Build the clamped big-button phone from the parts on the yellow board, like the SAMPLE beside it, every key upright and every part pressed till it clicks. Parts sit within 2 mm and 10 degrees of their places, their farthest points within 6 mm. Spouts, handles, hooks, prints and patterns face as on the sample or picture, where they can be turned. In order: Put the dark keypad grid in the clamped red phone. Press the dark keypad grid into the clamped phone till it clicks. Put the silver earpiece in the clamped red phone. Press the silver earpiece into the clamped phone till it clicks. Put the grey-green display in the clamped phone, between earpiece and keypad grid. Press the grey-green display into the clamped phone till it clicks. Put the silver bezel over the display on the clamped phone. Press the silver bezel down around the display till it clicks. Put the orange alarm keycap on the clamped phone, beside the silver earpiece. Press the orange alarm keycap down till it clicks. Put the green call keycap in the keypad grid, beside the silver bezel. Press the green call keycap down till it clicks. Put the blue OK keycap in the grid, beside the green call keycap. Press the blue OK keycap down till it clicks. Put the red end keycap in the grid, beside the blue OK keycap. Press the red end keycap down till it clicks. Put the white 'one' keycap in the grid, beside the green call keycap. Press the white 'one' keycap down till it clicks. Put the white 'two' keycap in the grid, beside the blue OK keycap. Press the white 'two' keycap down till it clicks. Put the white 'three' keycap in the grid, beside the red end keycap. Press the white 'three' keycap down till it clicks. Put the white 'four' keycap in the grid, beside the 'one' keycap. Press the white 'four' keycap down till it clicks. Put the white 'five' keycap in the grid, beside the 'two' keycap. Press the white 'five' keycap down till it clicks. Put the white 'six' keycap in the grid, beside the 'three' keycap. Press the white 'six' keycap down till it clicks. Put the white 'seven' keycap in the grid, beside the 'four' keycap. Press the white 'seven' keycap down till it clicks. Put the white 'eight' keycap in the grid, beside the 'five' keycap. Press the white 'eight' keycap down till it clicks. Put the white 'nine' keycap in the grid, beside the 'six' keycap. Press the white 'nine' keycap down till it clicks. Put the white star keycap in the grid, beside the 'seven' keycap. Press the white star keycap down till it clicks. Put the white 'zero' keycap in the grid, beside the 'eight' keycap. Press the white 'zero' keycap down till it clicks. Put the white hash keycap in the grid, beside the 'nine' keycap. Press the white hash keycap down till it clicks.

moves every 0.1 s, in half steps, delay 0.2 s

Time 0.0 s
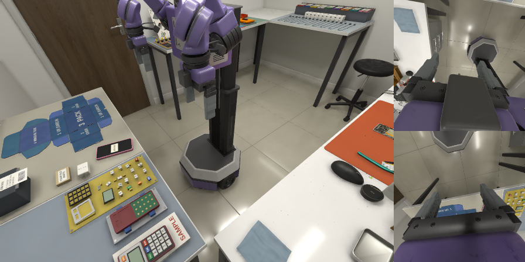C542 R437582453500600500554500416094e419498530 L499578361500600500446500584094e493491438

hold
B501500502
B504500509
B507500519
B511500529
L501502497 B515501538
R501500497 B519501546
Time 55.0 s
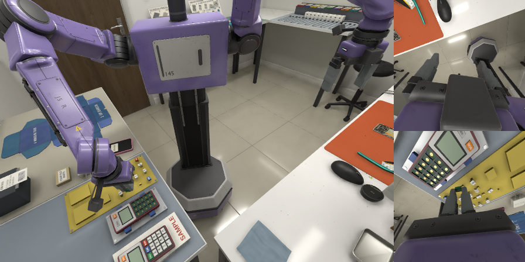C542 R440627326500598522400499503014e404519367 L609578378500600500401500489094e537491407

R542500441499602498500
R540500445500596500500
R535500449498586501500
R528504462500566500500
R520510472500548500500e500516491
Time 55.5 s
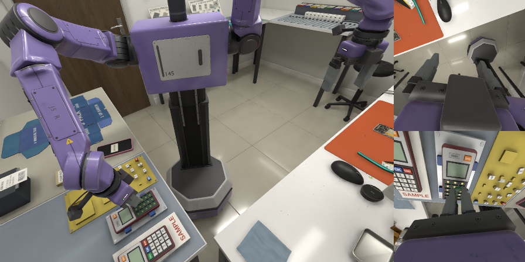C542 R448627315514598517425500566014e409522364 L609578378500600500401500489094e537491407

R512516483500530500500e494518492
R506518490
R502514495
hold
hold
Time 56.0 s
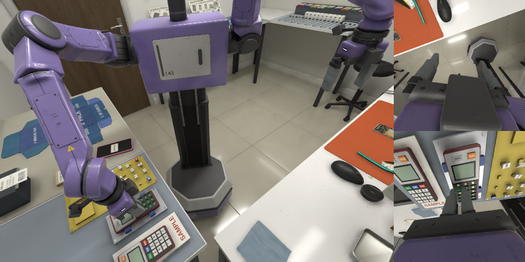C542 R451630311517598513441500581014e409525362 L609578378500600500401500489094e537490407

hold
R501504502
R501506502
R500510500
R500512500
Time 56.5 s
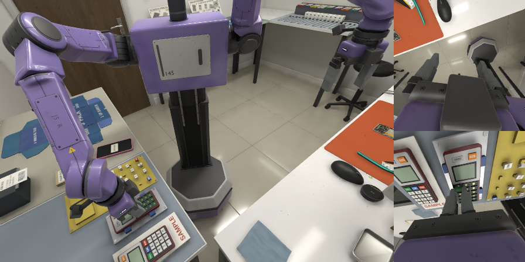C542 R451631311517598513441500581014e409526362 L609578378500600500401500489094e537490407

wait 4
R500500500
hold
hold
hold
R500500500500500500510
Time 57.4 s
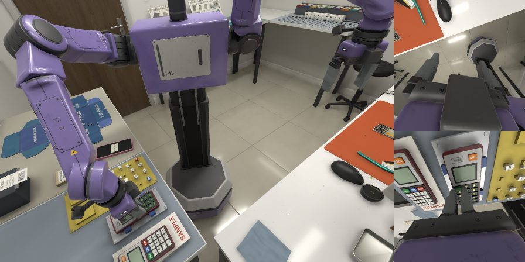C542 R451632311517598513441500581014e409527361 L609578378500600500401500489094e537490407

R500500500500500500506
hold
hold
R500498500497500504500
R500490500490500512500
R495486503484500521500
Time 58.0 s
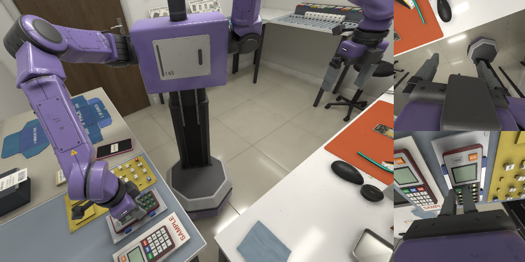C542 R451632311517598513441500581020e409526361 L609578378500600500401500489094e537490407

R482490509478502528500
R472496511480500528500
R476500510486500520500
R485504505
R495514503497500504500
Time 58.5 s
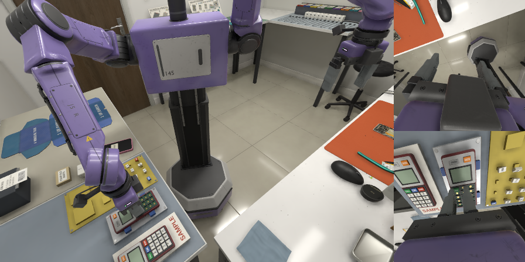C542 R448631312502600501442500581020e416518364 L609578378500600500401500489094e537490407

R498526501
R498540501
R498544501
R498546501
hold
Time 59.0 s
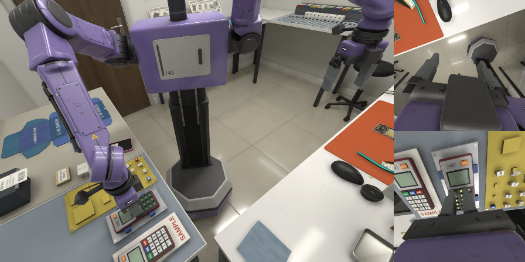C542 R447632312500600498442502581020e417519364 L609578379500600500401500489094e537490407

hold
hold
hold
R498512501
R498484505
R501474520507498501500
